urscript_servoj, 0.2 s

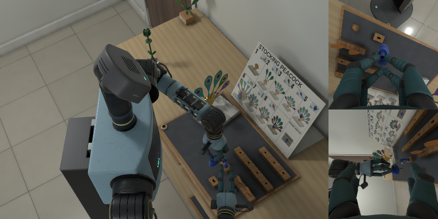R joints 0 28 -47 95 111 -38 76, 327 60 216, 11 97 -20, 4 -21 -98, 112, tips 19 -66 131, 19 66 131, -19 66 131, -19 -66 131. L joints -8 46 -33 123 32 -88 8, 288 212 157, -1 -2 -100, -79 61 0, 4, tips 18 8 131, 19 -12 131, -19 -6 130, -19 6 130. Torso joints 929. Base. Camera 310 -729 1669, -12 61 -78, 99 2 -14
servoj([0.0077, 0.4972, -0.8153, 1.6556, 1.9369, -0.6623, 1.3273]) # right
rq_move(0) # right
set_thumb([0.019, -0.066, 0.131]) # right
set_index([0.019, 0.066, 0.131]) # right
set_middle([-0.019, 0.066, 0.131]) # right
set_ring([-0.019, -0.066, 0.131]) # right
servoj([-0.1365, 0.7955, -0.5811, 2.1535, 0.5613, -1.5278, 0.1335]) # left
rq_move(245) # left
set_thumb([0.018, 0.008, 0.131]) # left
set_index([0.019, -0.012, 0.131]) # left
set_middle([-0.019, -0.006, 0.130]) # left
set_ring([-0.019, 0.006, 0.130]) # left
set_torso([0.929])
set_base([0.000, 0.000, 0.0000])

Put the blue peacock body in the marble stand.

servoj([0.0083, 0.4978, -0.8162, 1.6564, 1.9355, -0.6611, 1.3294]) # right
servoj([-0.2109, 0.8460, -0.4398, 2.1788, 0.6411, -1.5256, 0.2675]) # left
rq_move(255) # left
set_thumb([0.018, 0.001, 0.127]) # left
set_index([0.019, 0.000, 0.126]) # left
set_middle([-0.019, 0.004, 0.126]) # left
set_ring([-0.019, -0.005, 0.126]) # left
set_base([0.000, 0.000, 0.0001])
